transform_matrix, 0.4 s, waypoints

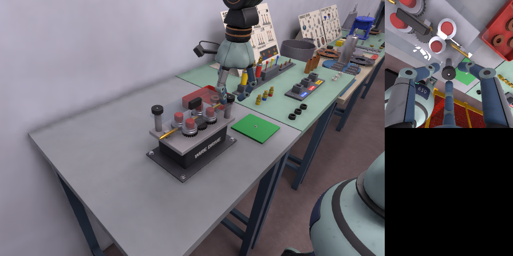R 382 -10 161, 0 0 -100, 9 -100 0, 42, tips 0 -29 147, 26 14 147, -25 15 146. Base. Camera 68 484 467, 54 -60 -59, -73 -68 3
matrix: 0.996 0.087 0.003 0.382 0.087 -0.996 0.001 -0.010 0.003 -0.001 -1.000 0.161; gripper: 0.042; thumb: 0.000 -0.029 0.147; index: 0.026 0.014 0.147; middle: -0.025 0.015 0.146
base: 0.000 0.000 0.000

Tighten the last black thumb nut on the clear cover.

matrix: 0.985 0.174 0.009 0.376 0.174 -0.985 -0.002 -0.010 0.009 0.003 -1.000 0.201; gripper: 0.069; thumb: 0.000 -0.043 0.147; index: 0.037 0.022 0.147; middle: -0.037 0.022 0.146
